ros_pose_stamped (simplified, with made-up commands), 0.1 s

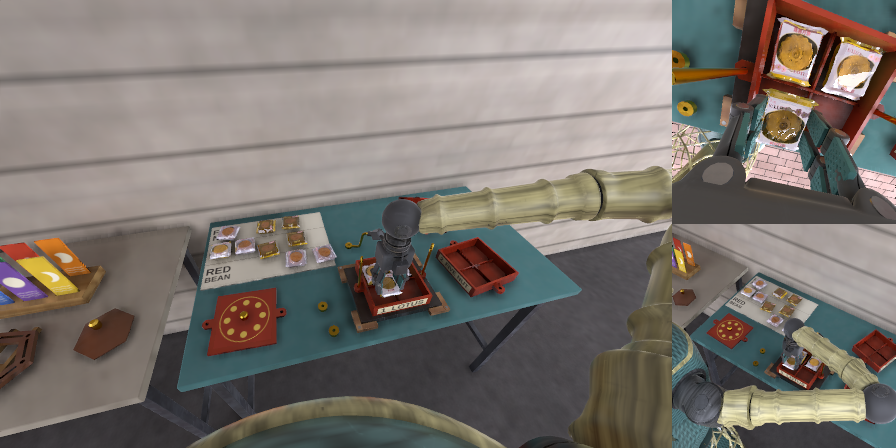R 530 -232 103, 1 0 -100, 6 -100 0, 51. Base. Head -10 41. Camera 133 -15 695, 74 -13 -66, -17 -98 0
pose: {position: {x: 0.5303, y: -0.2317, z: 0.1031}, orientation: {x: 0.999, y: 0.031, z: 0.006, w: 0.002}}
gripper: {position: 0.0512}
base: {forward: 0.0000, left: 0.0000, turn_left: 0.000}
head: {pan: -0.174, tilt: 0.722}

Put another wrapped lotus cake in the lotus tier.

pose: {position: {x: 0.5297, y: -0.2315, z: 0.0980}, orientation: {x: 1.000, y: 0.031, z: 0.003, w: 0.001}}
gripper: {position: 0.0496}
head: {pan: -0.171, tilt: 0.722}
